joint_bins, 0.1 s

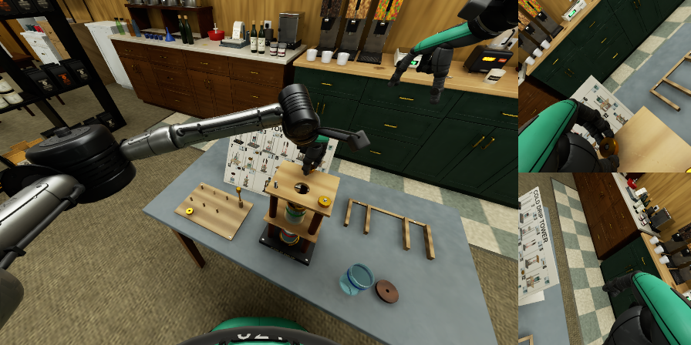R joints 88 64 -57 87 78 -81 -1, 558 -369 1210, 3 -12 -99, 95 32 -1, 95, tips 15 -9 124, 24 102 126, 6 102 126, -10 40 66, -21 39 60. L joints 81 13 -79 97 53 -74 47, 456 -133 1049, 0 1 -100, -80 60 1, 19, tips 16 -28 124, 24 -63 125, 6 -62 125, -10 -43 56, -22 -42 51. Torso joints 331. Base. Head 0 43. Camera 103 0 1389, 70 0 -72, 0 -100 0

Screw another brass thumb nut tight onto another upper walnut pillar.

128 128 128 128 128 128 128 254 128 128 128 128 128 128 128 128 128 128 128 128 128 128 128 136 131 121 117 165 147 74 11 128 128 128 129 129 128 128 128 128 128 128 128 128 128 128 129 128 128 128 128 128
